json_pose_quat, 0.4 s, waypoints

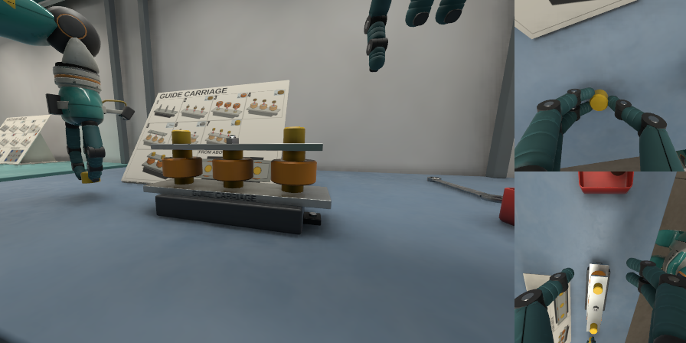R 427 -60 213, -1 -1 -100, -99 -14 1, 75, tips 0 -47 146, 12 45 147, -12 46 147. L 429 426 49, 3 3 -100, -34 -94 -4, 18, tips 0 18 145, 12 -16 146, -12 -18 146. Base. Camera 182 26 99, 95 27 -14, 27 -96 0
{"right": {"position": [0.427, -0.060, 0.213], "rotation": [0.006, 0.755, -0.656, 0.002], "gripper": 0.075, "thumb": [0.000, -0.047, 0.146], "index": [0.012, 0.045, 0.147], "middle": [-0.012, 0.046, 0.147]}, "left": {"position": [0.429, 0.426, 0.049], "rotation": [0.018, -0.985, 0.173, -0.010], "gripper": 0.018, "thumb": [0.000, 0.018, 0.145], "index": [0.012, -0.016, 0.146], "middle": [-0.012, -0.018, 0.146]}, "base": [0.000, 0.000, 0.000]}

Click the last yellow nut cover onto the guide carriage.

{"right": {"rotation": [0.008, 0.754, -0.657, 0.002], "gripper": 0.076, "thumb": [0.000, -0.048, 0.145], "index": [0.012, 0.046, 0.146]}, "left": {"position": [0.428, 0.363, 0.112], "rotation": [0.017, -0.985, 0.173, -0.009], "gripper": 0.003, "thumb": [0.000, 0.005, 0.141], "index": [0.012, -0.007, 0.143], "middle": [-0.012, -0.006, 0.143]}}
